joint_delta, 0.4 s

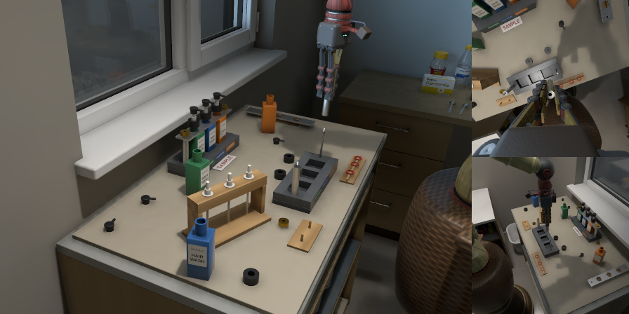R joints -17 -7 18 109 1 60 14, 446 131 261, -1 1 -100, 5 -100 -1, 15. Torso joints 165. Base. Camera -242 1075 655, 66 -59 -47, -66 -75 3

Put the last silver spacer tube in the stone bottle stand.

R531519506488493490472494 B500500500
